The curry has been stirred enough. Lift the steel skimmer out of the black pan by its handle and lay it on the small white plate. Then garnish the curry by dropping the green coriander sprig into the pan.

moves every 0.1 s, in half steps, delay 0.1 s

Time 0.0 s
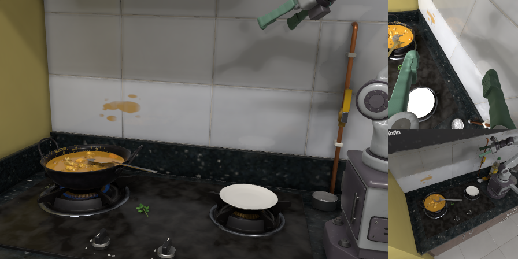C514 R549486479445551566576497565100

hold
R494504499
R486510497498500500500
R468524495494500499500
R448540493491498496500
R433554489489498495500
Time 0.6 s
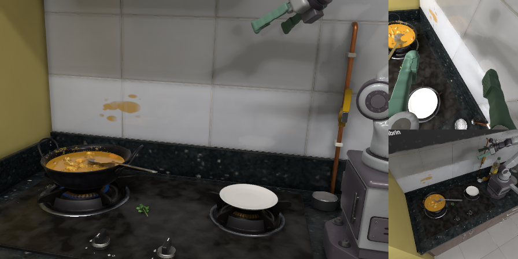C514 R542492477446554564576498565100

R423558487487498495500
R419562486485498495500
R417562486483498494494
R417562486480498496500
R417562486480496496486
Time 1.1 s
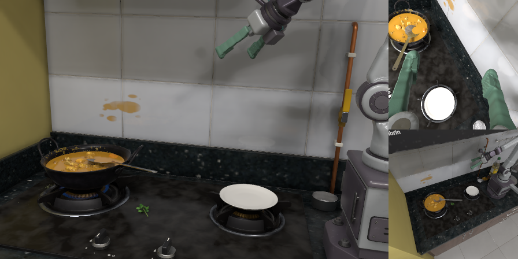C514 R521509474449566554575504566094

R420562484481496494500
R420562484481496494489
R418562484479496493500
R418562484479496493488
R420562484481496494500
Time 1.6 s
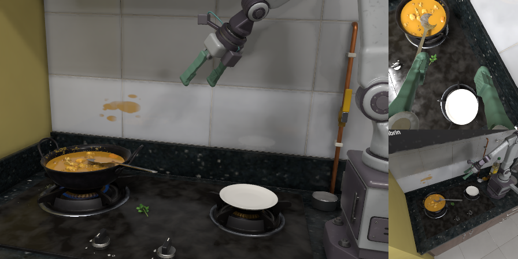C514 R499526469452579539573511567064

R420562484481496494489
R420560484480498496500
R418562484480498496492
R421566486480496496500
R426570490482496496500
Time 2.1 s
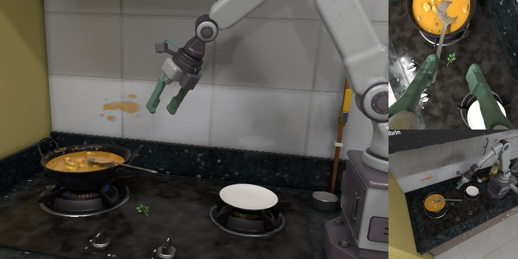C514 R478544465457587524573518566046

R436572494484496496500
R446574496486496497500
R461562501488498497500
R477542503
R489522504496500501500
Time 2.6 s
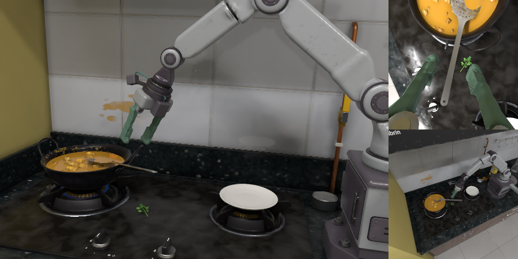C514 R465561464460591514573522565046

R496508501
hold
hold
R500500502502500500497
R499508504504500501500
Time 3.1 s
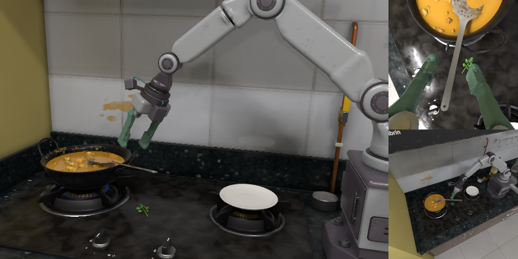C514 R465563465460591513573523564046

R497518503505502503493
R497524505509504506500
R495526505510504508497
R495522505511502507500
R495518505509502506500
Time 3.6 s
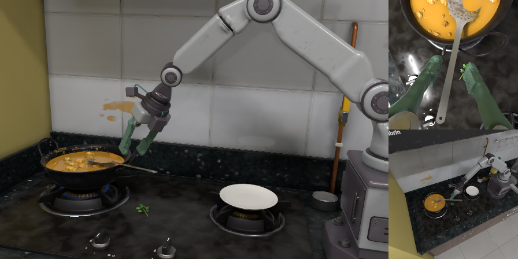C514 R464568466456587521573522565036

R495514505507504506500
R495512505507504506496
R495512505507502504500
R495512503505502503500
R495512505505502505500
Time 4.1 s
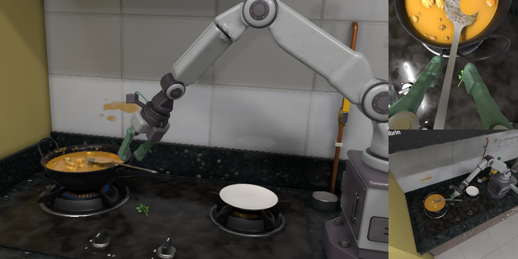C514 R463572467453584527573521565032

R493514505
R490520506
R488524508502500500497
R488520508
R488518508
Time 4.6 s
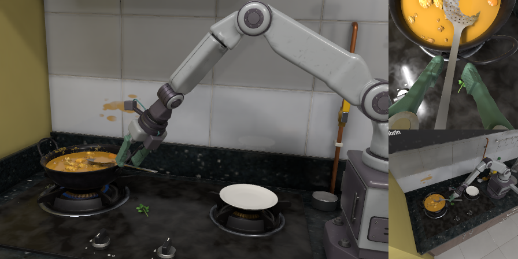C514 R460577468451583529573521565029

R492512506
R495506503500500500493
R497504503
hold
hold
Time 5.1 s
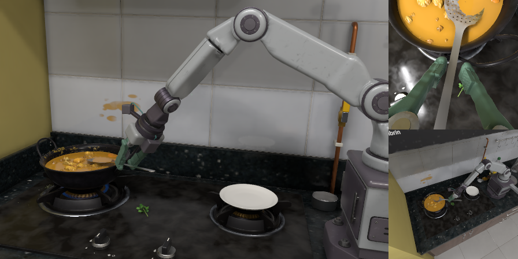C514 R459579468452583529574521564022

R500500500500500502478
hold
hold
hold
R500496500
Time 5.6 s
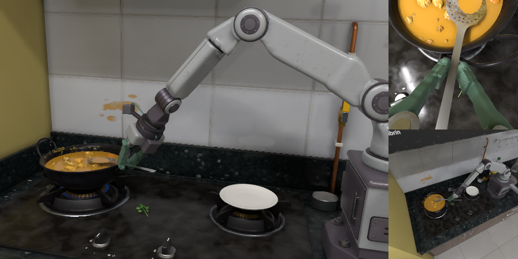C514 R459579468451582529573521564011

R500492500
R500484500500500498500
R502474500
R500460500503498495500
R500444500506498491500
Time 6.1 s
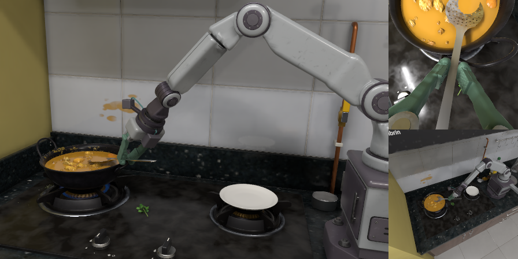C514 R459573469453583529574519565011

R500430500511498488500
R500420502514496485500
R500422502512496484500
R500434502509496488500
R499452504508498494500
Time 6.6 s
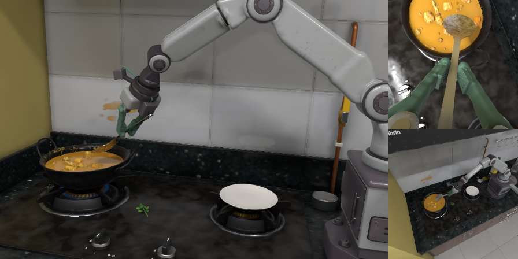C514 R459554469462585537573503568011

R499468504505500497500
R500484502502500498500
hold
R500498500
hold
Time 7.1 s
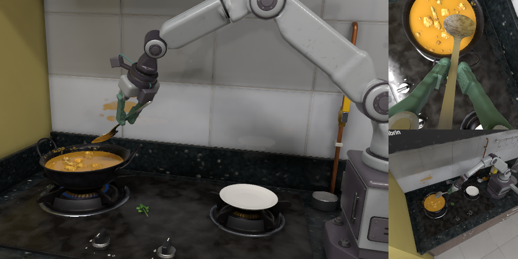C514 R459549470464585538573500568011

R500500500
R500496500
R500486500500502500500
R504468499502508500500
R513450495502514500500
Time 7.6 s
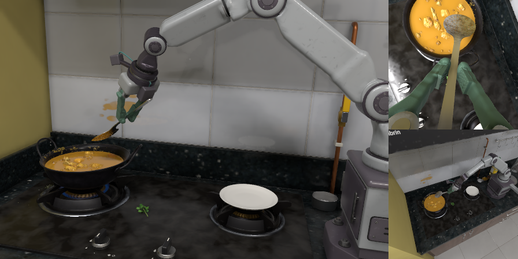C514 R459546470465585540575500566011

R536446486502520502500
R563454473502526502500
R584474465502530502500
R595498462502534502500
R599516459502538500500
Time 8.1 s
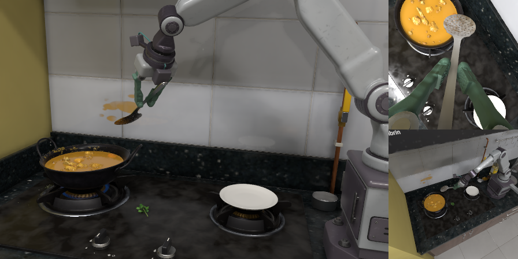C514 R476537463473583549589502547011

R601522459502540500500
R599524459500538502500
R597524458500538502500
R597524458502540500500
R597524458502540500500
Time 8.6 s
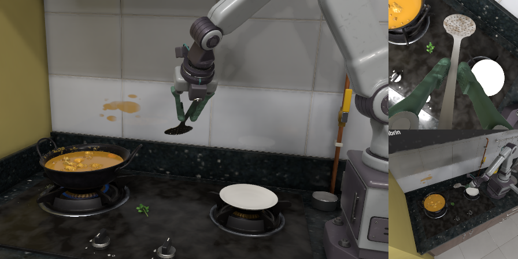C514 R503542451490582556599503513011

R599528459500538502500
R599536459500538502500
R588552462502538500500
R571574469502536500500
R548582478500530500500
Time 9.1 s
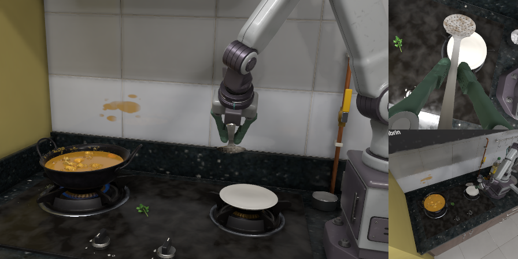C514 R527554441508581558598505479011

R525576487500522500500
R510560494500516502500
R502540498500510502500
R500520500
hold
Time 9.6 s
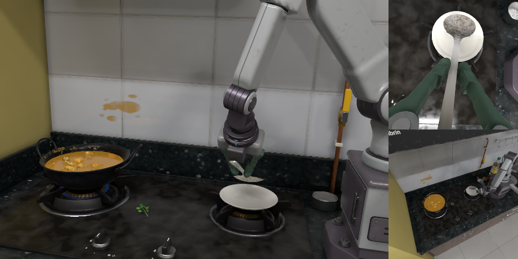C514 R531568439515581556594506466011

R500500500500500500500
hold
hold
R500506498
R503516497502502502500
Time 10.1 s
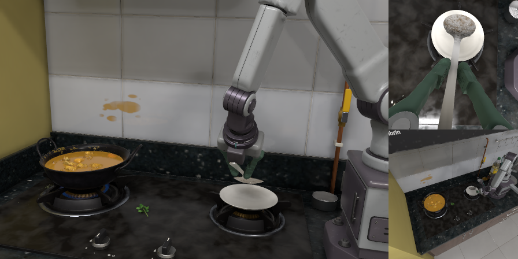C514 R531569439515581556594506465011

R503530497501502504500
R503542495501502504500
R500550492
R496556489
R494558488
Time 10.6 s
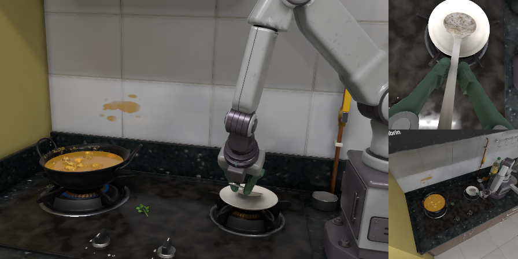C514 R531580438515581557593509464011

R495558493500500502500
R498548498
R500538500
R500526502
R500518502
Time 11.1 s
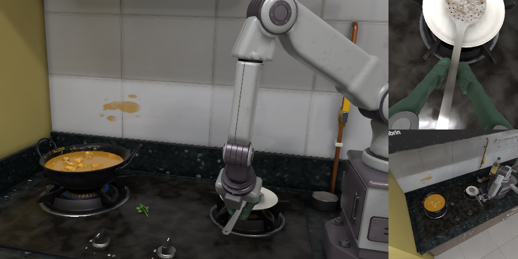C514 R531592437514581557593509464011

R500508502
R500502502500500500521
hold
hold
hold
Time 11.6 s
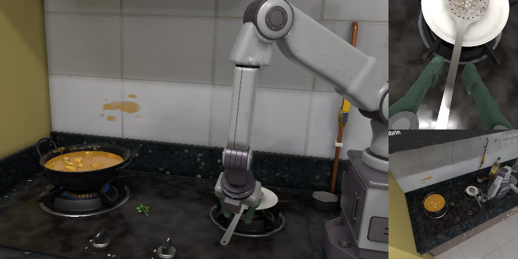C514 R531594437514581557593509464032

hold
hold
R497486493
R495472487500502502500
R487462485498512508500
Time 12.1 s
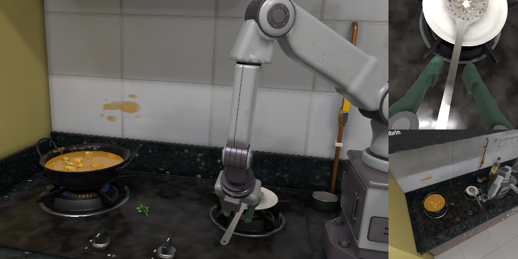C514 R530591436514581557593510463032

R480460489497522514503
R470466497496528518500
R464474504496530520500
R463482510496532520500
R462488514496532520500
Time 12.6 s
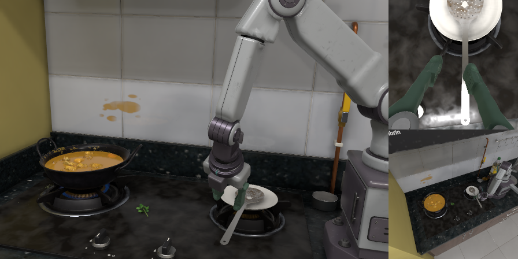C514 R522582435514585550578522441035

R464494516497530522500
R465498517497530522503
R465500519495530521500
R465500519496530520504
R467502517498530520500
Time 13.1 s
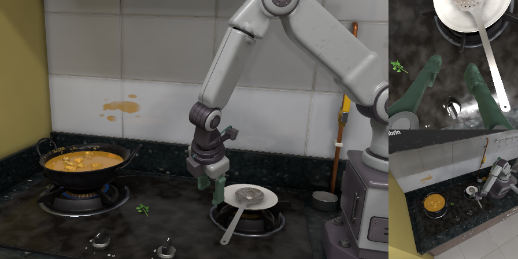C514 R512582440511589544552532421040

R467502517497532522500
R467502519495532521500
R467500517495530521500
R469502518498530520500
R469502518498530520503
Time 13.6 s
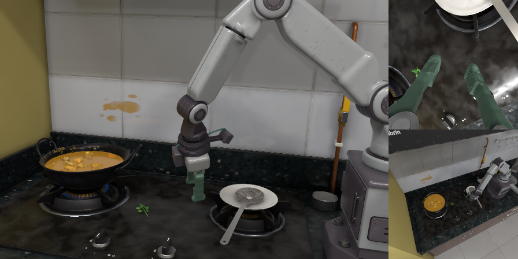C514 R503582445506592538520536409040

R467502517495532521500
R467500517495532521500
R469500518497530522500
R467502517497530522500
R467502517496530520500
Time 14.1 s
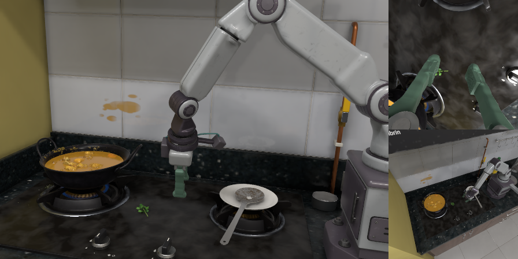C514 R495583450498594534486534407043

R467500519495530521500
R467500519497530522503
R467502519498532520500
R467502519496532520500
R465504519495530521500
